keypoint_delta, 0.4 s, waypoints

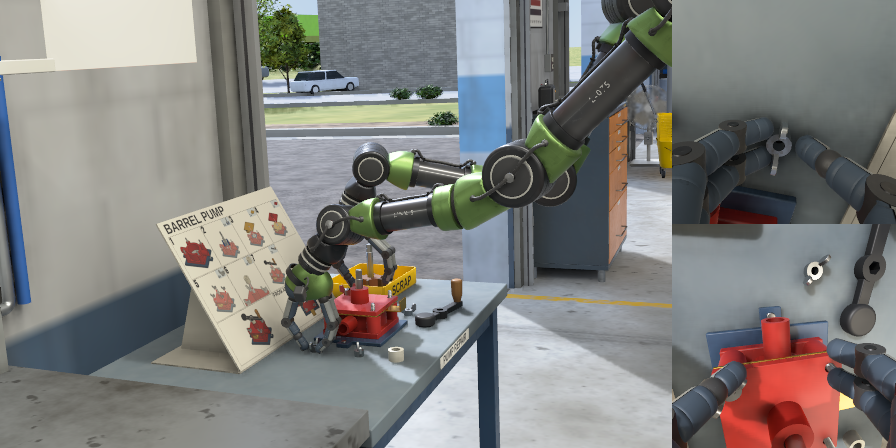R 41 453 1738, 22 97 -7, 91 -23 -36, 58, tips 0 -36 145, 12 39 147, -12 39 146. L -73 529 1581, 0 100 -1, -96 0 28, 16, tips 0 17 145, 12 -16 147, -12 -16 147. Camera 546, -1 19 98, 100 6 0

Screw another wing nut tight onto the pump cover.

R497470502519496490486504506t500517496i500501500m500500500 L502501499516500495486500503t500497499i500504499m500503499
